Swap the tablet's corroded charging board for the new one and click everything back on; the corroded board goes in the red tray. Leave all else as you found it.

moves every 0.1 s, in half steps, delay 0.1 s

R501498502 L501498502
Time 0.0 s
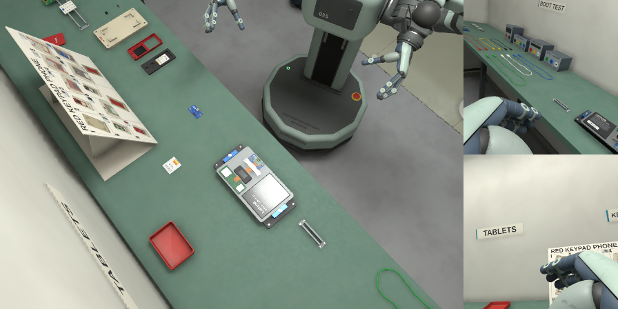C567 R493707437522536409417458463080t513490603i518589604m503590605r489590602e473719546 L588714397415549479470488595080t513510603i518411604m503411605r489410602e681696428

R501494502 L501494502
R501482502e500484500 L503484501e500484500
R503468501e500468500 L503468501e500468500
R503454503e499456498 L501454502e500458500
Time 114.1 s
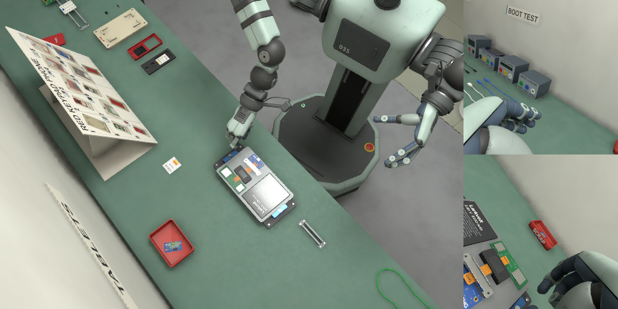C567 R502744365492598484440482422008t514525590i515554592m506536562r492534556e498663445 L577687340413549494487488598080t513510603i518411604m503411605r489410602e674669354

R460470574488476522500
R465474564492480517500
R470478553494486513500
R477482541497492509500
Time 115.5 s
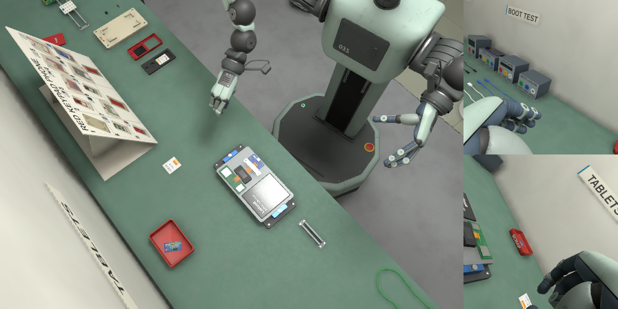C567 R488735386478593470463464414008t514525590i515554592m506536562r492534556e487674484 L577687340413549494486488598080t513510603i518411604m503411605r489410602e674669354

R501498502
hold
hold
hold
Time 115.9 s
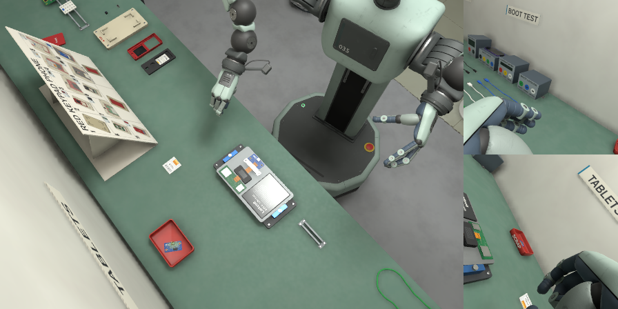C567 R488735386478593470463464414008t514525590i515554592m506536562r492534556e487673484 L577687340413549494487488598080t513510603i518411604m503411605r489410602e674669354

hold
hold
hold
hold
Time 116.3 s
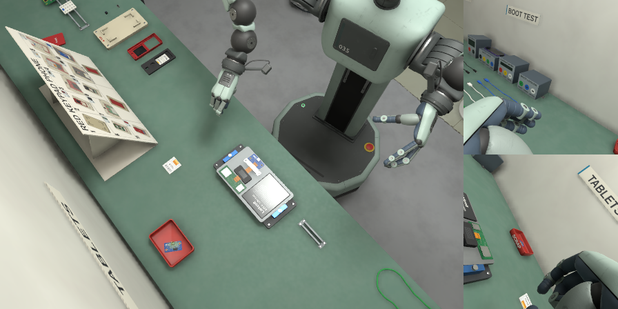C567 R488735386478593470463464414008t514525590i515554592m506536562r492534556e487673484 L577687340413549494487488598080t513510603i518411604m503411605r489410602e674669354

done
